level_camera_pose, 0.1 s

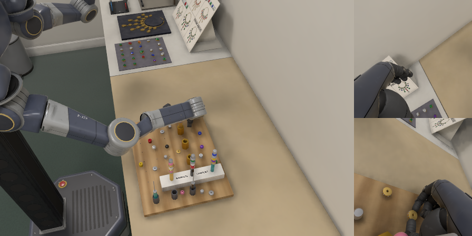R 40 946 833, -3 100 3, 8 -3 100, 6, tips 18 31 106, 18 61 108, 7 43 74, -10 40 66, -21 39 59. L -156 558 1149, 0 100 0, -97 0 -23, 96, tips 15 12 123, 21 -106 124, 4 -106 125, -13 -107 122, -28 -104 102. Base. Camera 974, -1 74 67, 100 1 0
R510736458497600503508497600006t500500500i500500500m500500500r500500500l500500500 L461639537500600500403500477096t500500500i500500500m500500500r500500500l500500500 B500500500

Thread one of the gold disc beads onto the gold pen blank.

R510727458497600503508497600003t500503499i500497499m500500497r500500497l500500497
